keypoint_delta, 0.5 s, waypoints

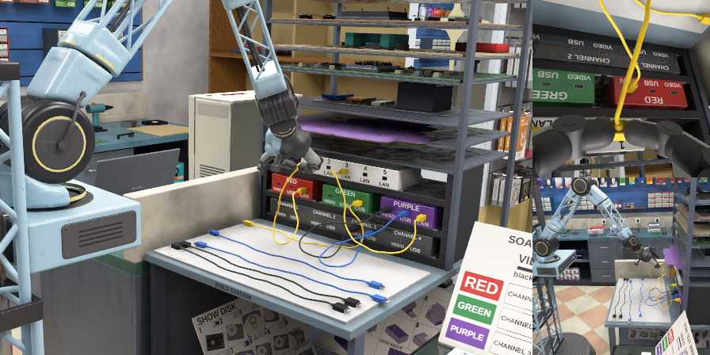R 95 359 1682, 24 69 69, -90 -10 42, 7, tips 0 -18 158, 30 95 176, 0 13 160, -30 95 177. Base. Camera 579, 1 23 97, 100 -3 0

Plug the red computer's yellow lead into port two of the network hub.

R526513529534494484552495487t500516489m500475482r500499500 B500500500
